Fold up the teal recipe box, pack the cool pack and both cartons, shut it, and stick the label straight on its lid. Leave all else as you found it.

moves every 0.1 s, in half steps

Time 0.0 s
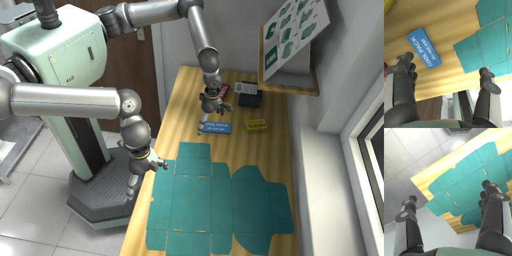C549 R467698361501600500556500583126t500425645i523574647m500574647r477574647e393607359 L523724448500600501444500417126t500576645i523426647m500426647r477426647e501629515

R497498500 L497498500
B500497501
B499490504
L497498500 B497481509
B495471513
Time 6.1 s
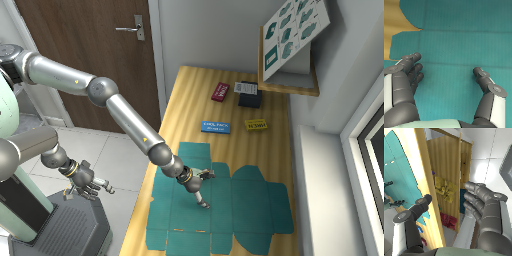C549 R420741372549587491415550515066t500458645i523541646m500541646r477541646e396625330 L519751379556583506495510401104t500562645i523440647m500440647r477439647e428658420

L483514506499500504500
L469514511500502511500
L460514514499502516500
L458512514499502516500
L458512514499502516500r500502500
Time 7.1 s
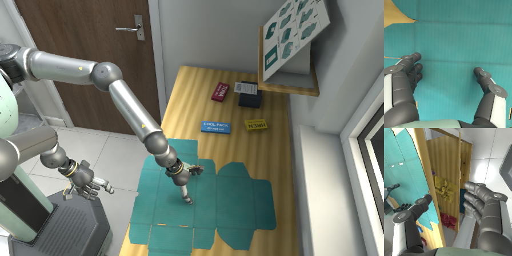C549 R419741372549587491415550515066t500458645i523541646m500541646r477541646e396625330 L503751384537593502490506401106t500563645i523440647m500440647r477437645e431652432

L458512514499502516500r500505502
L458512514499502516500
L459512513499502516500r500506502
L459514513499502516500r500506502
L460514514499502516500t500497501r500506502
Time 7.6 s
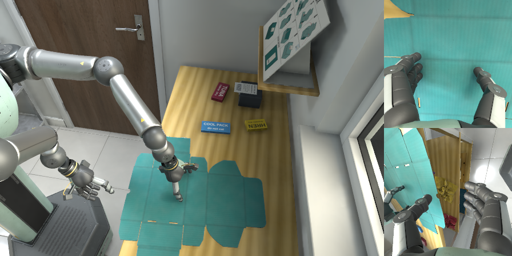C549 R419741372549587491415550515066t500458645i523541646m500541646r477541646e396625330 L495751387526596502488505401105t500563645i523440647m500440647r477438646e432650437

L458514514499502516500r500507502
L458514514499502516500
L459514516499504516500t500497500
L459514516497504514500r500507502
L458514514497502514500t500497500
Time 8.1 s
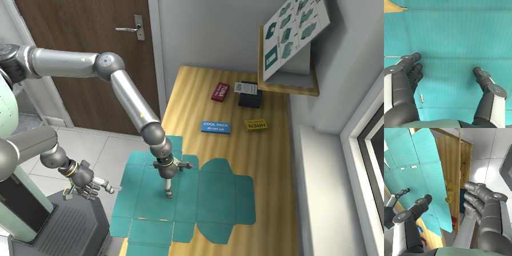C549 R419741372549587491415550515066t500458645i523541646m500541646r477541646e396625330 L484752391512599501485503401104t500562645i523440647m500440647r477439647e432649441

L459514513497502514500
L459514513497502514500r500507501
L460514514497502514500
L463512514499502513500r500507501
L475512509497502508500
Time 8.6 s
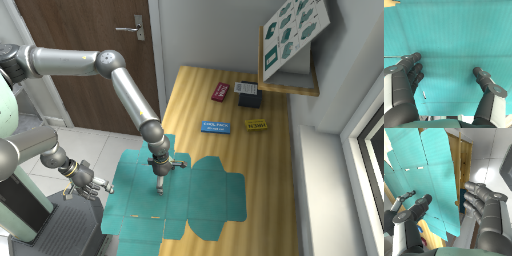C549 R419741372549587491415550515066t500458645i523541646m500541646r477541646e396625330 L475752393501600501483501401104t500562645i523440647m500439647r477441646e432649444

L487512504497500503500
Lt500499501
Lt500500501r500505502
Lt500501500
L493512501499502501500r500504502
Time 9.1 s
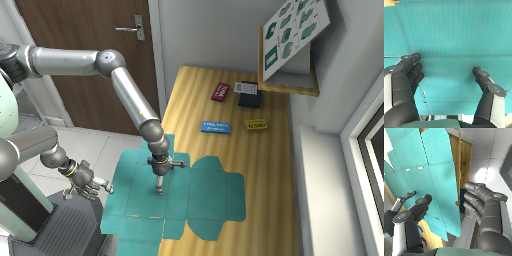C549 R419741372549587491415550515066t500458645i523541646m500541646r477541646e396625330 L475752393500600501483501402104t500561645i523439647m500439647r477441647e432649445

L493512499497506500500
L494512497497510500500
L494512497497512500500r500504501
L497512497497510500500
L500512497497508500500r500504501
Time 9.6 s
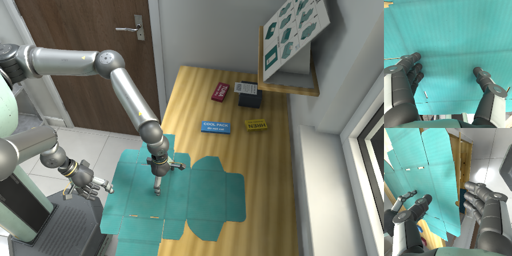C549 R419741372549587491415550515066t500458645i523541646m500541646r477541646e396625330 L474752393500600501475501403105t500562645i523439647m500439647r477440647e432648444

L499512499
L497512500496504499500
Li500501500
hold
R501502499
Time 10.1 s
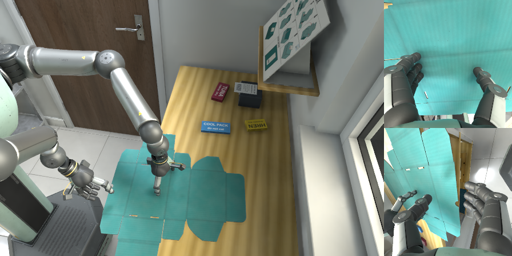C549 R419741372549587491415550515066t500458645i523541646m500541646r477541646e396625330 L475752393500600501474501403105t500562645i523439647m500439647r477440647e432648444

R506522489500496497500 L499516499
R513542479500490494500e510546467 L499522499
R521550473499488493500e510562448 Lm500501500r500504501
R530548473499488493500e506554452
R541526482 L497522500r500504501
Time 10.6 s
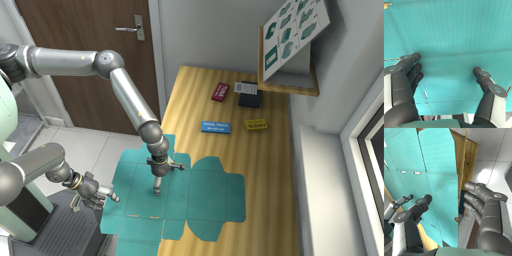C549 R424751367554584495416554508066t500458645i523541646m500541646r477541646e398636322 L475752392500600501474501403106t500562645i523439647m500439647r477439647e432649443

R549502490501498501500 Lm500502500r500504501
R541470496500500508500
R528446497500500514500
R530436499503500517500i500499500m500499500r500499500 Lm500502500
R541440498501500518500
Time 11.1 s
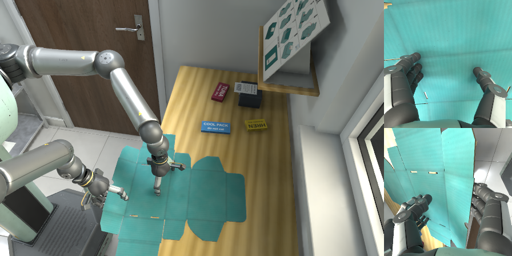C549 R433743366546588496412547507068t500458645i523543646m500543646r477543646e395629314 L475752392501600501475501403105t500562645i523439646m500439646r477439646e432649444

R554448497503500520500i500497500m500497500e487466487 Lm500502500
R562460497503500520500i500496500r500497500e493478499
R568474497501502521500m500496500r500496500 Lt500499501m500502501
R572492496501502521500i500495500 Li500502500
R571512497501500521500m500495500r500495500 Lr500505502
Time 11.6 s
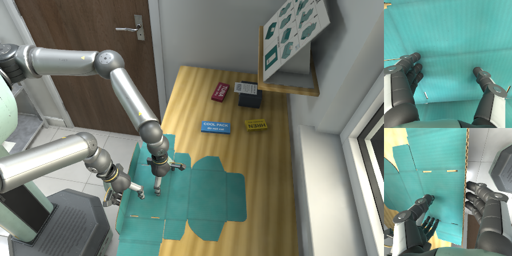C549 R448735364528596497404529508068t500457645i523542646m500543646r477543646e394626315 L475752392501600501475501403105t500562645i523439646m500440646r477439646e432649444

R569526496503500523500i500495500
R558536496501500521500m500496500 L496522501499504501500i500501501
R544538498501502516500
R524526499500502508500 Li500500501
R506510500500500500500i500499500m500498500
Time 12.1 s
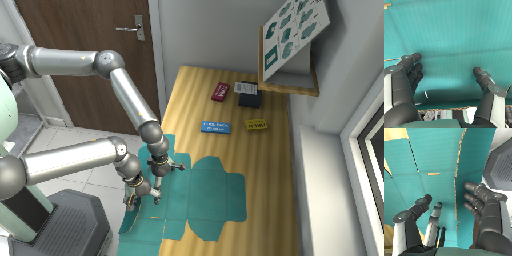C549 R461741363511599499401511508066t500457645i523541646m500541646r477541646e398636326 L475752392501600501474501403104t500562645i523440647m500440647r477439647e432649443

R480492500499500487500e496498462 Li500499500
R456476496499500476500m500498501e486474429
R435474486499500470500i500499501
R422482476499500467500i500500501
R424498463499500470500i500501500r500500501
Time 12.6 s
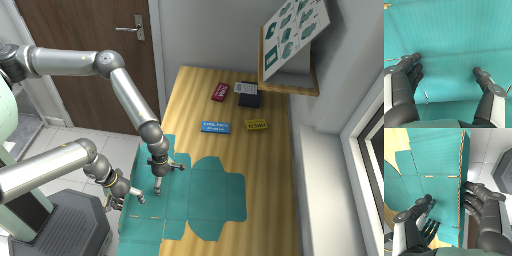C549 R447737360534594497406534507064t500457645i523539647m500539647r477539646e394629310 L475752392501600501474501403104t500562645i523440647m500440647r477439647e432648443

R432514449499500476500i500502499m500501499r500501500
R453522431499500484500m500502499r500502500
R479520422i500501500
R510508428497496500500
R532496445496492501500 Li500498499r500505501
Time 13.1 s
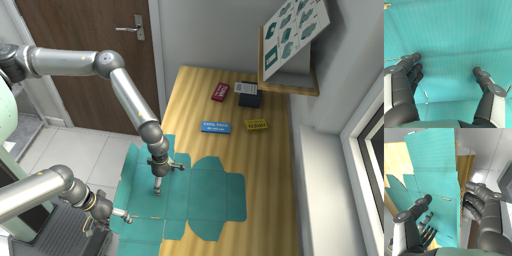C549 R441740342542590496410543505066t500457645i523541647m500541646r477541647e386630292 L475752392500600501474501403104t500562645i523440647m500440647r477439647e432649443

R552484465494488503500e490508479
R564480484493484504500e501508499
R565486508493482507500 Li500500501m500501501
R564492532492478511500r500497500 Li500501501
R554496551490474518500r500495500
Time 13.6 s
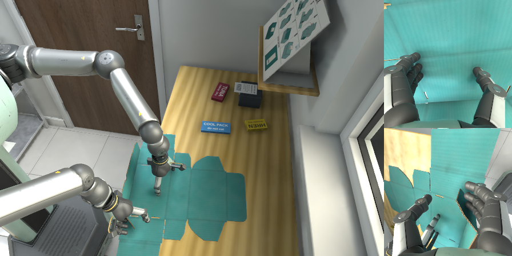C549 R455737341537593497408537489066t500457645i523541647m500541646r477545647e388631295 L475752392500600501474501403105t500562645i523438647m500439647r477439646e432649444

R538498561492474523500 Lr500506502
R521500564494478525500r500494499
R507496555499482527500r500494499 Lt500500499
R494476528500490517500r500494499 Li500501500r500506501
R487454504500500506500r500496500
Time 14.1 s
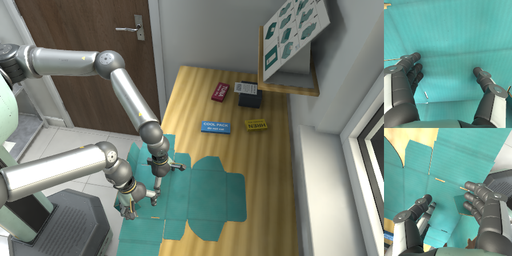C549 R460734354518598498406516470066t500457645i523541647m500541646r477539646e395631313 L475752392500600502474502403105t500562644i523439647m500440647r477439647e432648443

R484444496500512506500 Lm500501500
R486446503503522511500 L496520501t500500501r500506501
R494468517504536516500r500500501 L496508501
R500490528506544520500r500502501 L496496501t500499501i500501500
R500500528504540518500r500503500 L496482501t500499501
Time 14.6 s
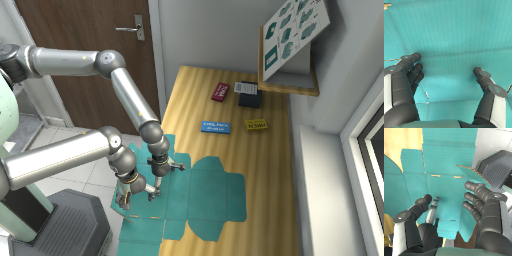C549 R458725358504600499400504498066t500457645i523541647m500541646r477539647e395628318 L475752392500600501473501404104t500562645i523440647m500440647r477442647e432648444

R497500520503528511500 L494468500
R496498510503514506500r500502500 L494462500m500499500r500498500
L494468500r500495499
L496482499
R497500497
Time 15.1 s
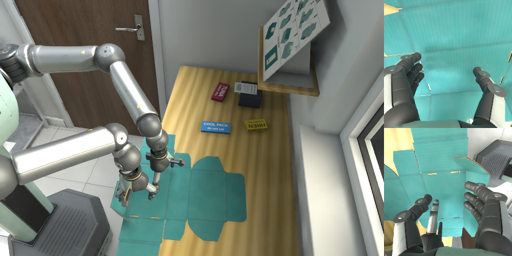C549 R458725360500600500400500508066t500457645i523541647m500541646r477541647e396630323 L474745393500600500473500404105t500562645i523440647m500440647r477441647e432644446

hold
hold
R500508523t500498500i500502500m500502500r500502500 L500490520492500500500t500497500i500502500m500501500r500501500
R503518548t500495500i500505500m500505500r500505500 L503478542483502503500t500494500i500505500m500505500r500505500
R504530566t500491500i500509500m500508500r500508500 L510466572473504504500t500491500i500508500m500508500r500508500
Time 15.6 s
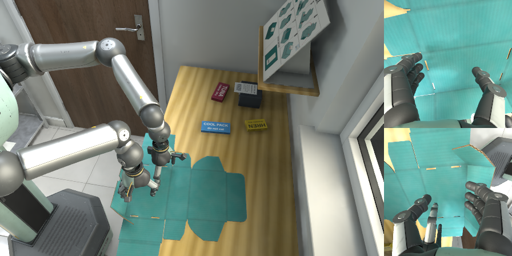C549 R459728367500600500400500508071t500455645i523544647m500544646r477544647e397632327 L475742398499600492472491404099t500559645i523443647m500442647r477443647e432643454

R506540565t500490500i500510500m500509500r500509500 L512460590467504504500t500490500i500510500m500511500r500511500
R503560542i500507500m500507500 L512458596465504504500t500492500i500511500m500511500r500511500
R499578518 L512456593462504504500t500494500i500512500m500511500r500512500
R496580501 L512460588463504506500t500495500i500512500m500511500r500512500
R496568496 L513466578467504504500t500494500i500512500m500512500r500512500
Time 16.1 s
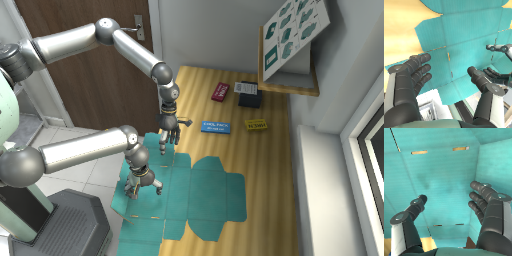C549 R460744375500600500400500508087t500447645i523552647m500552646r477551647e399645338 L479732421494592462470462413075t500550645i523458647m500457647r477458647e422643487

R497552497 L514482554477502503500t500492500i500511500m500512500r500512500
R496540499499500499500 L514500531487502501500t500491500i500505500m500505500r500505500
R494520497497500492500 L514514511t500491500i500505500m500505500r500505500
R492512497496498484500 L516518501t500490500
R492510497496498476500e503498452 L516520496t500500499i500501500m500501500r500501500
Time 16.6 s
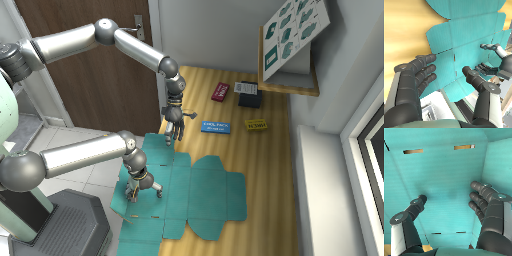C549 R460750375504600499400505507088t500446645i523552646m500552646r477552646e399649337 L483732429492587452469452418053t500539645i523468647m500468647r477469647e420645490

R490508499494500466500r500501501 L514520497t500493498i500505499m500505499r500505499
R489506497493500462500m500500501 L513520496t500498500i500501500m500501500r500501500
R489506500494500460500 L514518497t500495500m500501500
R490508499494500463500 L514520497t500496500i500501500m500502500r500501500
R492510500493500467500i500499501 L514518497t500489498i500505499m500506499r500505499
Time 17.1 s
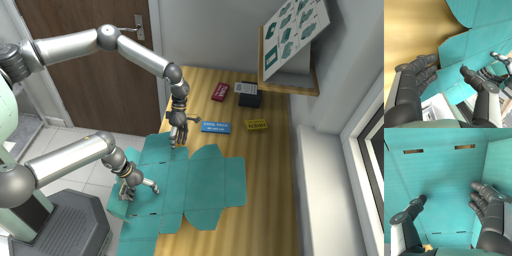C549 R458748375533594494406533506089t500446645i523552646m500552646r477552646e399645325 L487738429492587452469452418046t500534645i523470647m500470647r477471647e423648485

R496512499496500476500 L508510497t500498500i500499500m500499500r500499500
R497512497499500484500
R501514496499500490500r500501501
hold
L500500497
L500500497
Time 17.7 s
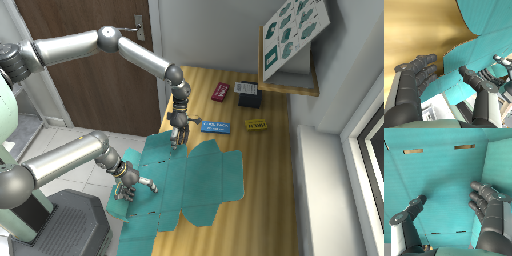C549 R457748376542590493410543505089t500446645i523552647m500552647r477551647e399644324 L488739428492587452469452418044t500531645i523470646m500470646r477470646e424649483

Rr500502501
hold
Rt500501501 L501500499
hold
Rt500501500
hold
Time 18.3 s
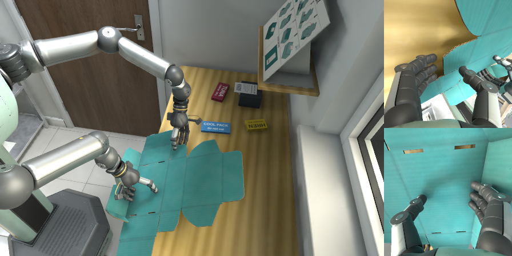C549 R457748376542590493410542506088t500446645i523552647m500552647r477552647e399644324 L489739428492587452469452418044t500531645i523470646m500469646r477470647e424649483

Rt500501500i500499500
hold
Rr500502500 L501502493t500497500i500503500m500503500r500503500
L503506483t500495500i500505500m500505500r500505500
L503508472
L501504465t500496500i500505500m500505500r500505500
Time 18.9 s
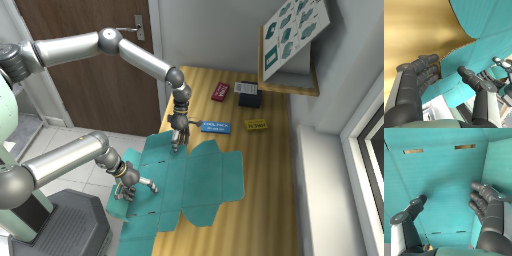C549 R457748376542590493410542506089t500446645i523552646m500552646r477552646e399644324 L489741425492587452469452418037t500528645i523474646m500473646r477474646e425650481

Rt500502500m500501501r500503501 L496494467t500496500i500505500m500505500r500505500
L490480476504500499500t500496500i500505500m500505500r500499500
L489472489507500499500t500496500i500505500m500505500r500499500
L487472493508500497500t500496500i500505500m500505500
Rt500501500 L489476494508498497500t500496500i500505500m500505500
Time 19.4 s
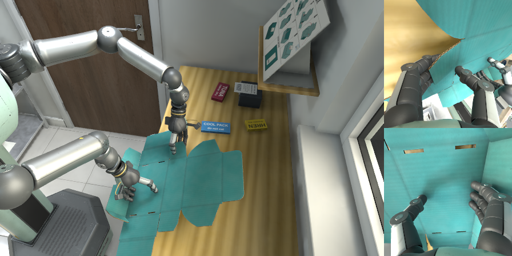C549 R457748376542590493410543505089t500447645i523552646m500553647r477552647e399644324 L487736420494589456469456416025t500523645i523480646m500480647r477474647e425647481

Rr500502500 L490476493508498497500t500496500i500505500m500499500
L492480494507500499500t500496500i500505500m500499500
Rm500499500 L493484493506500500500t500496500i500505500
Ri500498500 L496490499504500499500t500496501i500500499
L499492504t500496501
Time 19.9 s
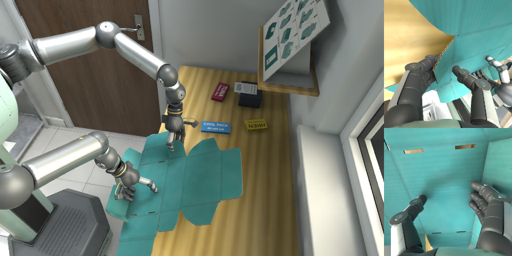C549 R457748376543590493410543505089t500446645i523552646m500553646r477552646e399644324 L485732419496592461469462413021t500517645i523484647m500479647r477474647e424643482

Ri500498501 L499494507t500496500i500500499
Lt500494500
Rt500501501 Lt500494500i500501500
Rm500499501 Lt500495500i500501500
Lt500494500i500501500
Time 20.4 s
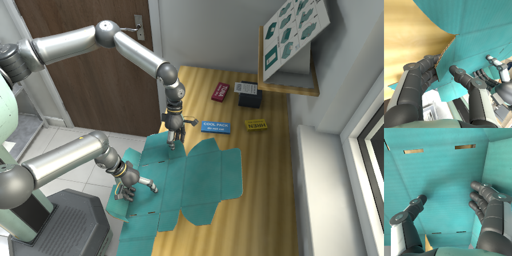C549 R457748376543590493410543505089t500446645i523552646m500552646r477552646e399644324 L485731420496592461468462413014t500511645i523483647m500479647r477474647e424643483

Lt500497498i500502499m500502499r500502499
Lt500491495i500506498m500507498r500506499
Lt500484490i500511496m500511496r500511497
Rt500501500 Lt500480487i500513495m500514495r500513496
Lt500485490
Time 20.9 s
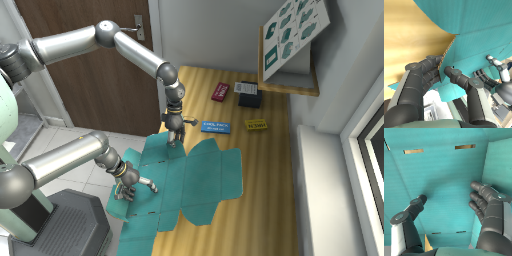C549 R457748376543590492410543505089t500446645i523552647m500552647r477552646e399644324 L485731420496592461468462413000t500500640i523487645m500485645r477482645e424643483

R503516497500500497500 L500498497504498499500t500486492i500511496m500511497r500508498
R504518496501500504500 L496498490511492491500
R507520496503500511500 L489500483517486486500
R507520496501500513500 L484502479520482483500t500486492i500512495m500511496r500508498
R507520496501500513500 L484504479520480480500i500513495
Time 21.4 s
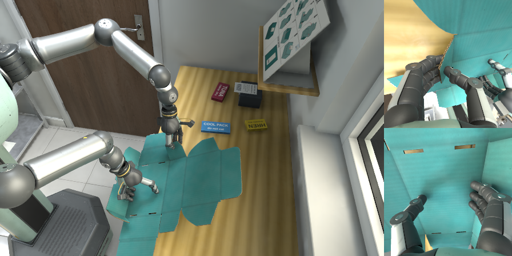C549 R457748376534594494406535506089t500446645i523552647m500552647r477552646e399644325 L484732418507596472474474407000t500500640i523487646m500485646r477483645e423642484

R507522496503500511500 L484506479517482480500
R507522496503500514500 L483510480513484479500
R506524494503502514500t500501500r500502501 L484514482508486477500
R506524494503502514500 L483518486506486477500t500485491i500516494m500512496
R504526496503502514500 L482520487504488476500
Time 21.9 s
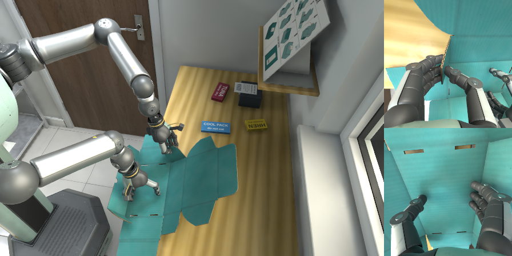C549 R459749375519598496402519506089t500447645i523552647m500553647r477553647e399647329 L481734414530594485485489402000t500500641i523487647m500485645r477484645e423642484

R504526496501502516500 L480522486503490475500
R501526496501502516500m500498500 L480524489500492475500
R501526496501500513500 L480524492499496473500
R499528496501500513500i500498500 L480526492499498473500
R499526496501500510500m500498500r500501500 L480526492499496476500
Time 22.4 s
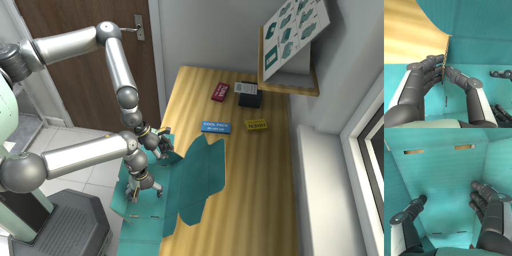C549 R460751375501600500400501507088t500447645i523552647m500553647r477553647e399651339 L477739412552584488489493401000t500500641i523487647m500485645r477484645e423646486

R497524497500500503500m500498500 L482522490500490486500
L482520490500486497500
Rt500500501r500500501 L482524484499480501500
L479530484499476504500
L479536484497474506500
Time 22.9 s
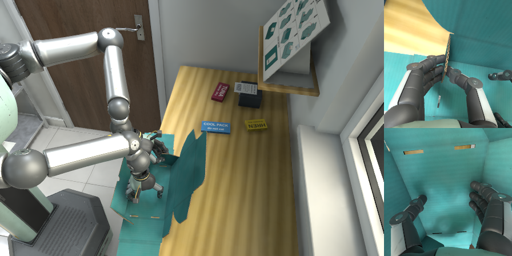C549 R460751375500600500400500507087t500447645i523551646m500551646r477553646e399652341 L473741409559580496504492400000t500500641i523489645m500485645r477482646e426649478

L483536489494476506500t500483489i500511495r500510496
Rm500500501 L487534493493482507500
Ri500500501 L493530496494488506500
L497526497497494506500
hold
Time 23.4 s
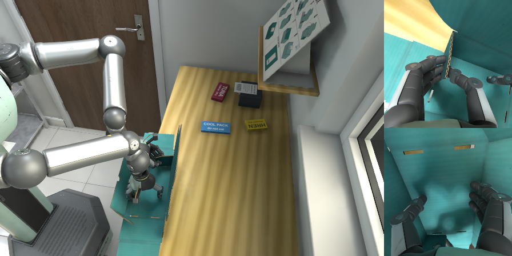C549 R460751375500600500400500507087t500447645i523551647m500551647r477552647e399653341 L470744408559580501519488403000t500500641i523489643m500485645r477481646e428652472

hold
R496522499m500501500 L501518501
R493520501499504499500t500499500i500501500 L503514503500504506500
R490520504499508499500 L506512503500510506500
R487518507499512499500 L506512503499512504500
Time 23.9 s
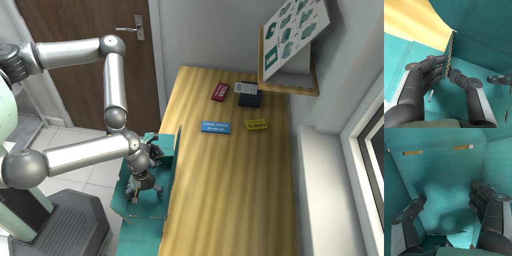C549 R459751375500600500400500510087t500446645i523550647m500551647r477552647e399652341 L470744407559581500517488402000t500500641i523489644m500485645r477481646e428652473

R486518509499512499500i500502500m500502500 L504512504499512504500
R486518509499510499500 L503512503500512503500
R487518510499510499500t500501500i500503500m500503500 L503512503500510503500
R490518507499508499500r500501500 L503514503499506504500
hold
